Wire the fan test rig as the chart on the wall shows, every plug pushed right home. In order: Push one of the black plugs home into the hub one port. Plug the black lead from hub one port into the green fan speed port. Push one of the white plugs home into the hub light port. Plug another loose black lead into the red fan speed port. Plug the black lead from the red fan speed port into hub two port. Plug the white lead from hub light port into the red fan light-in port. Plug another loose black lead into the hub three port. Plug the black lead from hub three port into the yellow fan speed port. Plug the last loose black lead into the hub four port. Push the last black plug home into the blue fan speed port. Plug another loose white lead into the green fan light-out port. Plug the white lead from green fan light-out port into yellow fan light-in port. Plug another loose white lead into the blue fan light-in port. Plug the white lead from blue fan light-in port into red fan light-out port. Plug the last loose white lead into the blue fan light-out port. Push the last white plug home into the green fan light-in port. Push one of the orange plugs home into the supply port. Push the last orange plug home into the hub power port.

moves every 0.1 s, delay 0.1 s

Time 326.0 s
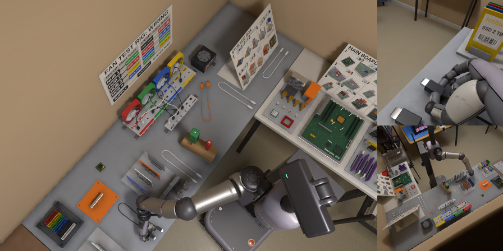C569 R474910267547583470446500416003t516530591i515553592m505537553r492536547e513823289

R502457501495498499500
R501455501493497499500
R501446501492497501500
R502434502491497502500
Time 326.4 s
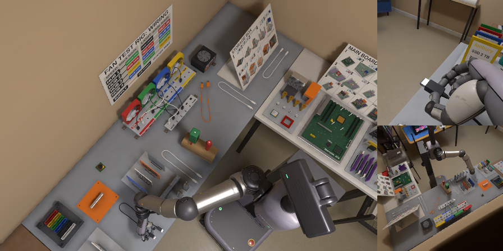C569 R474895267549581466448495415003t516530591i515553592m505537553r492536547e513813288

R503423502491498504500
R504417503490498505500
R504415503488498506500
R503414504486498507500
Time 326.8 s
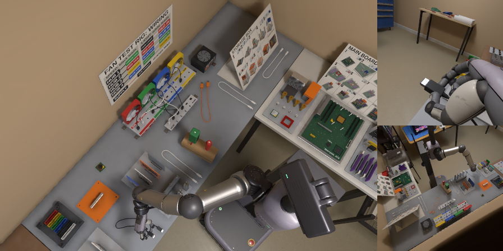C569 R474870268545579459451484414003t516530591i515553592m505537553r492536547e516795288

R504414504485498509500
R505414505484499512500
R505414505484500515500
R506414505485501516500
